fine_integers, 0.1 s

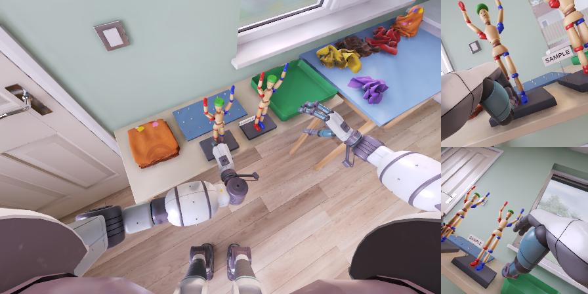R 580 -361 891, 56 65 -51, 34 39 86, 100, tips 22 -2 153, 34 118 154, 9 118 154. L 516 7 760, 68 17 -72, -62 -40 -68, 0, tips 30 -55 100, 26 -61 154, 8 -54 93. Base. Camera 108 0 1518, 48 0 -88, 1 -100 0
57956,-36069,89061,8615,23160,13188,9958,2175,-205,15276,3355,11797,15446,933,11789,15440,51584,673,75957,-21425,12885,-7212,0,2988,-5462,9973,2578,-6143,15421,847,-5444,9283,0,0,0

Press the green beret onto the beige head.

58038,-36037,89109,8610,23160,13182,9937,2182,-115,15276,3353,11814,15444,930,11731,15440,51686,1180,75453,-21466,12894,-7109,0,2989,-5523,9991,2640,-5752,15286,826,-5413,9356,-3,5,3
